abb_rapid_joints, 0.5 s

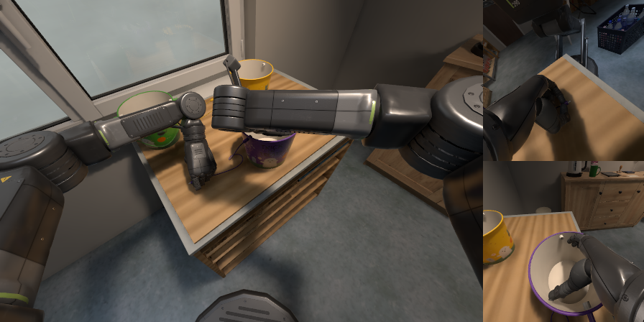R joints 116 3 -98 86 54 -104 161, 635 20 123, 54 20 -82, 34 -94 -1, 96, tips 13 -11 122, 21 119 114, 4 120 115, -12 124 110, -28 117 93. L joints 100 37 -90 79 118 -105 -97, 482 213 5, -13 20 -97, 84 54 0, 0, tips 18 -37 106, 19 -54 109, 7 -45 62, -10 -43 56, -22 -42 51. Torso joints 105. Base. Head 9 34. Camera 230 14 459, 61 12 -78, 14 -99 -4
T_ROB_R: MoveAbsJ [115.8,3.1,-97.6,86.1,54.2,-103.8,161.4], vmax, fine, tool0;
T_ROB_R: g_MoveTo 96.0;
T_ROB_R: Set_thumb [13.2,-11.5,121.5];
T_ROB_R: Set_index [20.7,119.4,114.4];
T_ROB_R: Set_middle [3.7,120.2,114.6];
T_ROB_R: Set_ring [-12.1,123.5,110.3];
T_ROB_R: Set_little [-28.0,116.7,92.6];
T_ROB_L: MoveAbsJ [99.5,37.2,-89.9,79.3,118.3,-105.1,-97.2], vmax, fine, tool0;
T_ROB_L: g_MoveTo 0.0;
T_ROB_L: Set_thumb [17.8,-37.0,105.6];
T_ROB_L: Set_index [18.9,-53.5,108.6];
T_ROB_L: Set_middle [6.7,-45.4,62.5];
T_ROB_L: Set_ring [-10.4,-43.0,56.3];
T_ROB_L: Set_little [-22.1,-42.1,51.1];
Set_torso [104.7];
Set_base [0.0,0.0,0.0];
Set_head [8.5,34.4];

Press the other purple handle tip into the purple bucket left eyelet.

T_ROB_R: MoveAbsJ [115.8,3.2,-97.9,86.5,54.0,-103.4,160.9], vmax, fine, tool0;
T_ROB_R: Set_thumb [15.0,-25.6,115.2];
T_ROB_R: Set_index [20.7,120.5,113.8];
T_ROB_R: Set_middle [4.2,122.9,114.1];
T_ROB_R: Set_ring [-12.5,126.0,108.7];
T_ROB_R: Set_little [-29.5,121.4,88.0];
T_ROB_L: MoveAbsJ [100.2,37.6,-89.0,78.9,119.6,-104.5,-94.0], vmax, fine, tool0;
T_ROB_L: g_MoveTo 0.6;
T_ROB_L: Set_thumb [19.8,-57.4,94.2];
T_ROB_L: Set_index [24.9,-30.5,85.6];
T_ROB_L: Set_middle [6.7,-45.0,62.9];
T_ROB_L: Set_ring [-10.7,-42.5,55.8];
T_ROB_L: Set_little [-21.8,-42.2,51.2];
Set_base [0.0,0.1,0.0];
